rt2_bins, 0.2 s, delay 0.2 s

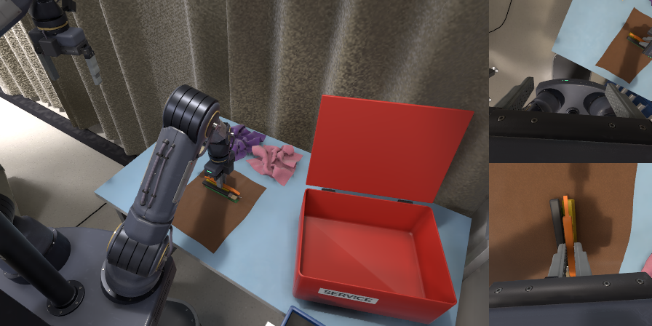R 432 -299 42, 0 0 -100, 93 -37 0, 11. L 374 48 450, 0 0 -100, 0 -100 0, 110. Base. Camera -248 -506 868, 69 13 -72, 18 -98 0

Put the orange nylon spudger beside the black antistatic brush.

0 128 128 126 128 127 128 235 128 128 128 128 128 128 0 128 128 128
